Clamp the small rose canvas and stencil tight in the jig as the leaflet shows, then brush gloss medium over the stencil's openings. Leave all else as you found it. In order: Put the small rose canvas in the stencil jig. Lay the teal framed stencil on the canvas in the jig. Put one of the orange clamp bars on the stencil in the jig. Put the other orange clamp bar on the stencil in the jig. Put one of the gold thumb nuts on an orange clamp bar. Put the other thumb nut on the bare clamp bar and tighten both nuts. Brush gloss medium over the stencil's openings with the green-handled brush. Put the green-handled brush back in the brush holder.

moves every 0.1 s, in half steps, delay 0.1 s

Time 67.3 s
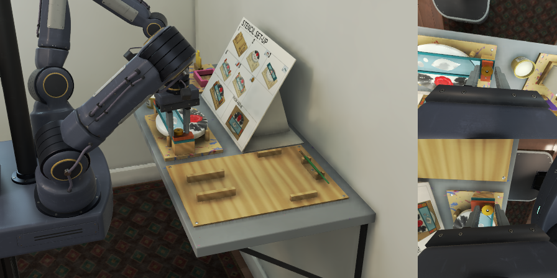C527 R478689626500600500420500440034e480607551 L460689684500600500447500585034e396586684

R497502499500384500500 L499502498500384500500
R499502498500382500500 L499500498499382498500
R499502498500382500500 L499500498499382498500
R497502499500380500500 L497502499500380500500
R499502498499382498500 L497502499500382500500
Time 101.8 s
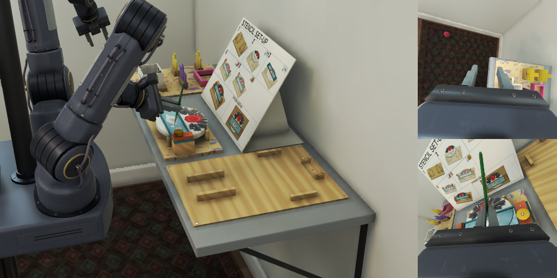C527 R478677643574547548523549416005e463594568 L404667759508584554592473528045e380579662

R480492541
R473498554
R474502556
R480504541
R487508526e503512526
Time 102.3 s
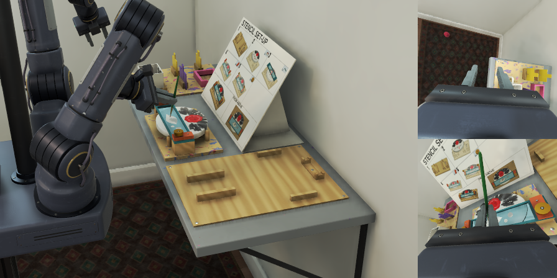C527 R473675655574547548523549416005e461596579 L404667759508584554592473528045e380579662

R494510510
R497512499
R500508491
R502506487
R504504484
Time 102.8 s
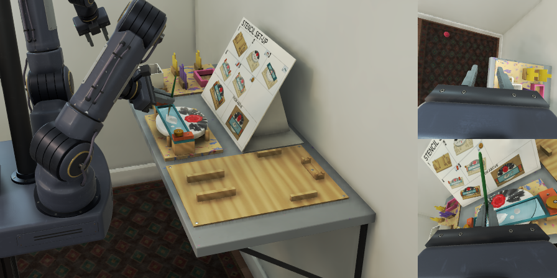C527 R472677656574546548523550417005e463598581 L404667759508584554592473528045e380579662

R505504481
R505504476
R505504476
R506504474
R506504474
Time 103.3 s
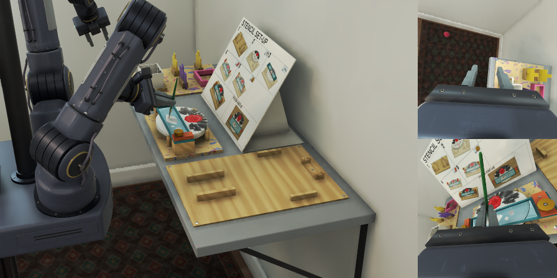C527 R474677652574546549523550417005e463596577 L404667759508584554592473528045e380579662

R507504475
R508504477
R510504478
R510504478
R509504483
